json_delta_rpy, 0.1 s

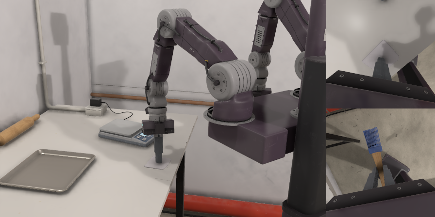R 320 -197 85, 0 0 -100, -70 -71 0, 18. L 360 237 16, -19 9 -98, -37 -93 -1, 0. Camera -700 900 632, 80 -51 -32, -54 -84 1

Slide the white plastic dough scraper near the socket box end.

{"right": {"grip": 0.00}, "left": {"position": {"x": 6.1, "y": -11.6, "z": 0.5}, "rotation": {"roll": 0.0, "pitch": 0.0, "yaw": 1.2}}}
